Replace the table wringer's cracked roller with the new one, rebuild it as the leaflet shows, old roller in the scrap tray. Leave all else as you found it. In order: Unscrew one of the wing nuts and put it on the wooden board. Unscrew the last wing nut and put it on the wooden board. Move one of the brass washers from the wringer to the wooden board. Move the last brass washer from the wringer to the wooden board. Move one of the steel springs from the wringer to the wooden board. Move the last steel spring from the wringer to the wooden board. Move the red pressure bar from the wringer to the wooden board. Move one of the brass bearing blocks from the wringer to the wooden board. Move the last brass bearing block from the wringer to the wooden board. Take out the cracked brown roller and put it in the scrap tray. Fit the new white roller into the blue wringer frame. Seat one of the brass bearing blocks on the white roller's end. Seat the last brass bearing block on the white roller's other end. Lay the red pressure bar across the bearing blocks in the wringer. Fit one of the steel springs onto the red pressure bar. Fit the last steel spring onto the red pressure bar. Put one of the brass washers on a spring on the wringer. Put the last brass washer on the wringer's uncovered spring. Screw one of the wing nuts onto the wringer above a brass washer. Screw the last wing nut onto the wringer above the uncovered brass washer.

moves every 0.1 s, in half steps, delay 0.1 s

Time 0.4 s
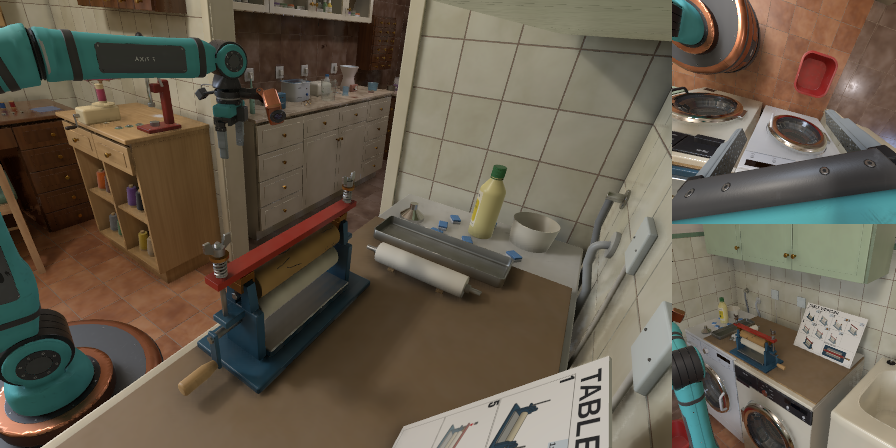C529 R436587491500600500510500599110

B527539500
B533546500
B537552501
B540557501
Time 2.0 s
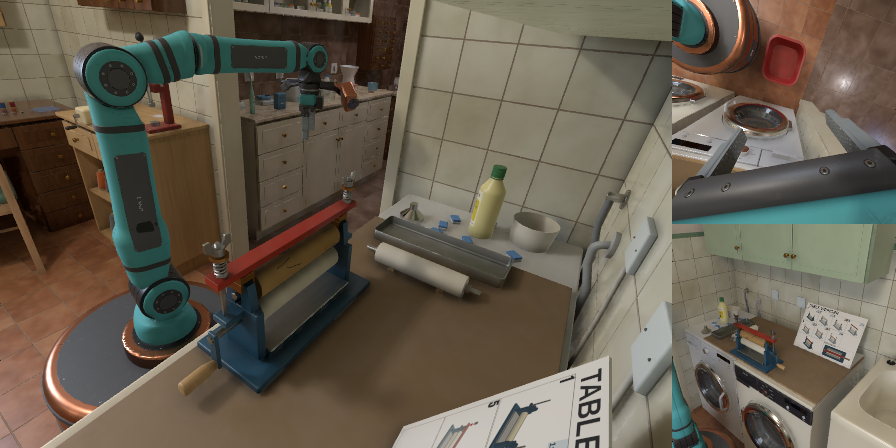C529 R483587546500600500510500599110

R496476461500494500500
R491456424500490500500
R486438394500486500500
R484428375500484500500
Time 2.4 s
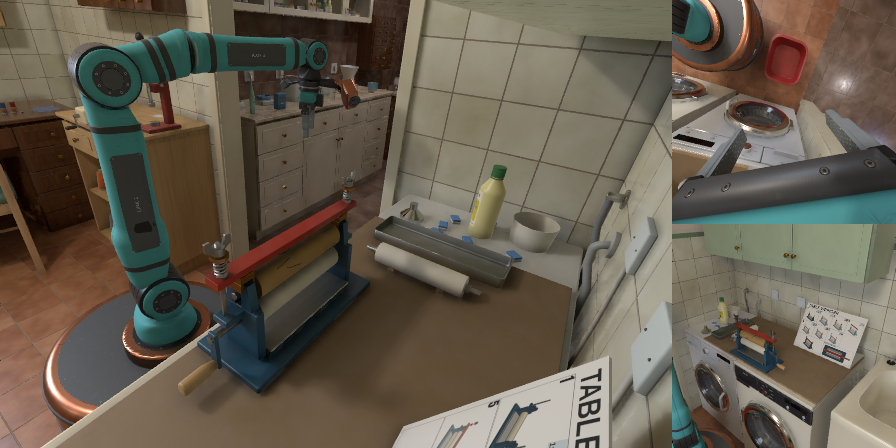C529 R482582538500600500506500600110

R487424370500484500500
R485422367500482500500
R486422365498482500500
R486422363498482498500
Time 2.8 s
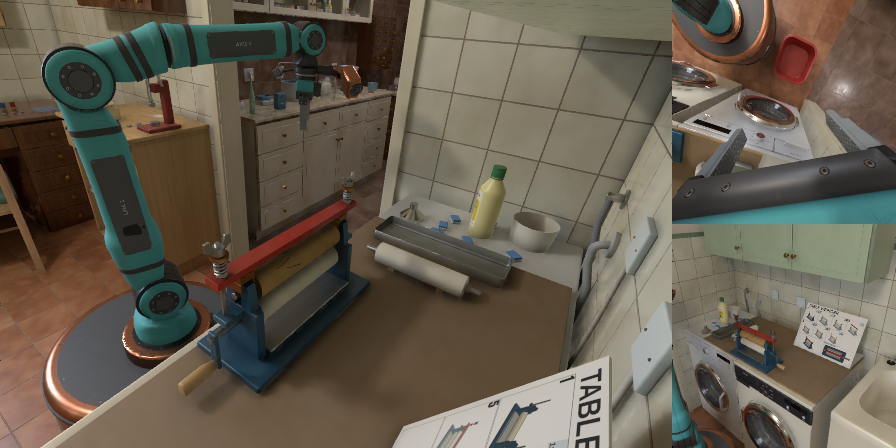C529 R481570517499600500496500600110

R486426363498482498500
R484432361498482500500
R484440357498480500500
R485450355498478500500
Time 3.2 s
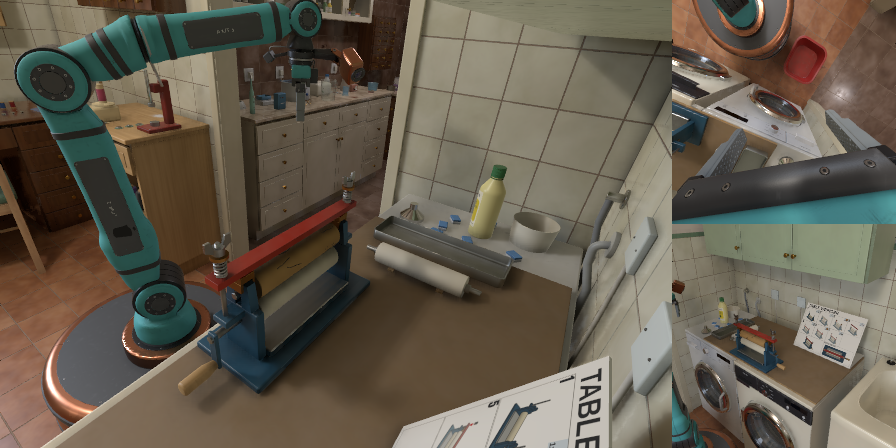C529 R479560496500600500486500599110

R485458351500478500500
R483470349498476500500
R484480347498476500500
R484488347498474500500
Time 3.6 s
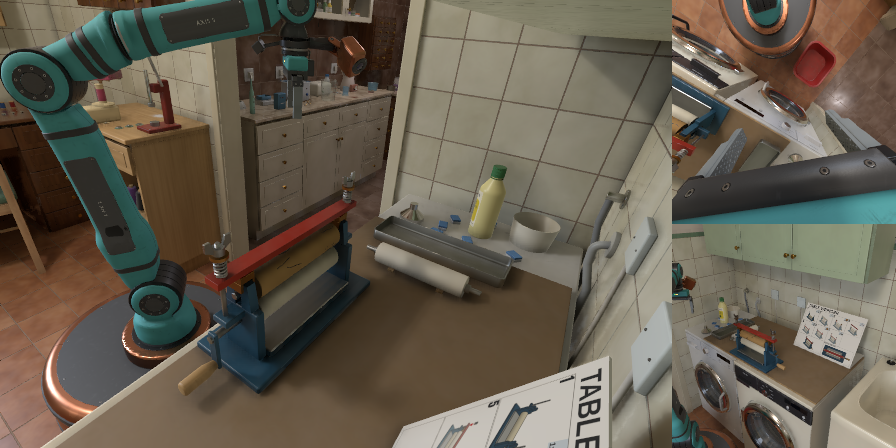C529 R477554473500600501474499597110

R482494345498474500500
R484496345498474500500
R484498345498474500500
R484498345498474500500
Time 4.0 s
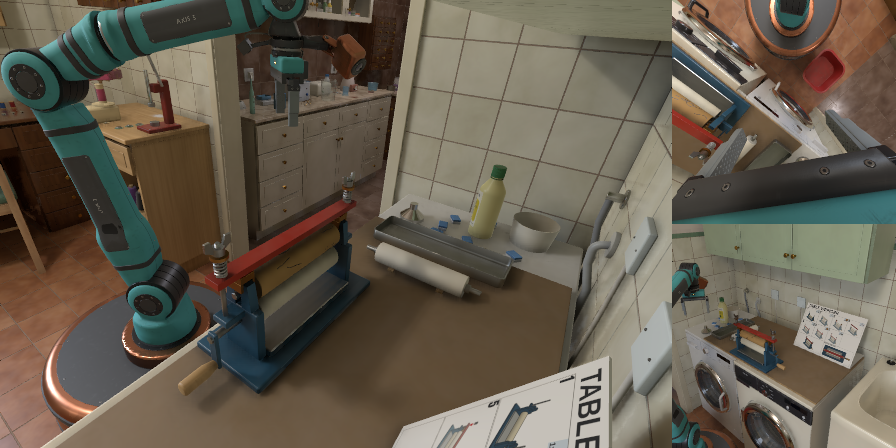C529 R475554449500600501461499592110

R484498345498474500500
R484498345498474500500
R484498345498474500500
R484498345496474500500
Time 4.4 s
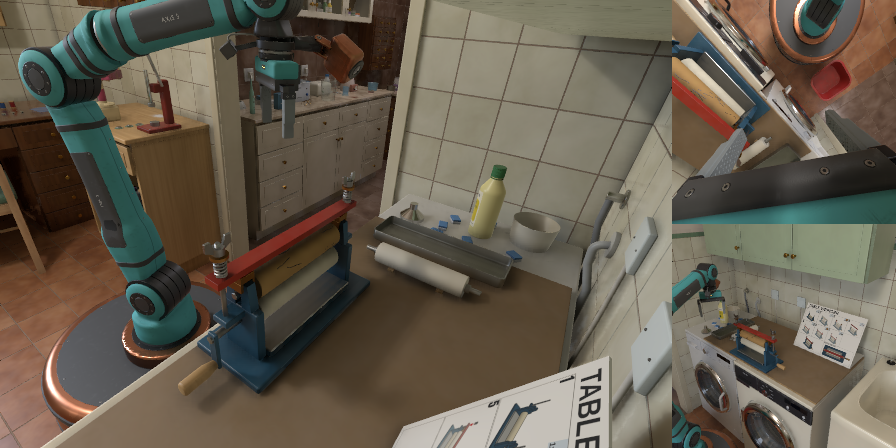C529 R474554425500600501448499585110

R484500345496474500500
R484500345496474500500
R484498345498474500500
R484498345498474500500
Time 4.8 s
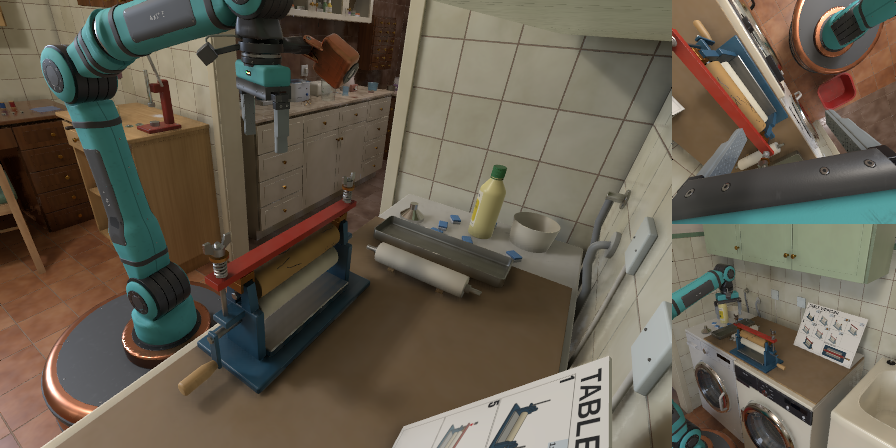C529 R472554401501600501436500577110

R484498345498474502500
R484500345498474502500
R484500345498474502500
R484500345498474502500
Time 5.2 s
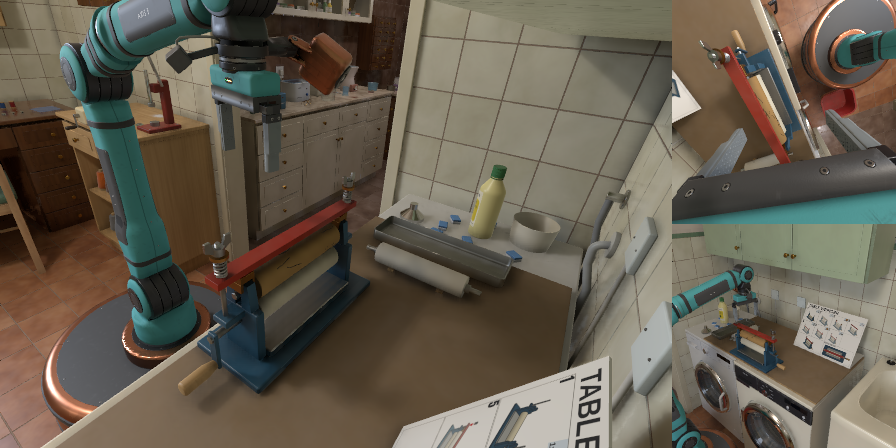C529 R470554377500600501426500567110

R483500349498476500500
R485498369498480500500
R488498398498484500500
R493498437
